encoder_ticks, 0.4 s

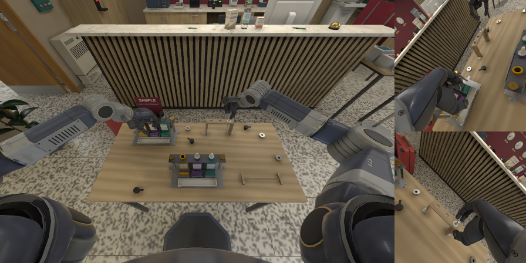R joints 42 78 -86 85 58 -61 35, 603 -169 237, -1 0 -100, 98 20 -1, 27, tips 15 26 124, 24 68 125, 6 68 126, -10 40 66, -22 39 59. L joints 67 82 -92 103 82 -53 1, 496 219 247, 0 -1 -100, -81 58 0, 30, tips 16 -24 124, 23 -69 126, 6 -70 125, -10 -41 66, -22 -39 60. Torso joints 651. Base. Head 0 52. Camera 109 1 725, 61 0 -79, 0 -100 0
2529,2935,1070,3013,2706,1349,2445,27,15,26,124,24,68,125,6,68,126,-10,40,66,-22,39,59,2808,2986,1005,3219,2978,1447,2060,30,16,-24,124,23,-69,126,6,-70,125,-10,-41,66,-22,-39,60,651,0,0,2048,2049,2639

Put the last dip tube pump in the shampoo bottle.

2460,2893,1050,2853,2622,1395,2529,27,15,26,124,24,68,125,6,68,126,-10,40,66,-21,39,59,2805,2982,996,3218,2960,1453,2073,30,15,-24,124,23,-69,126,7,-70,125,-10,-41,66,-21,-39,60,652,0,0,2048,2049,2639
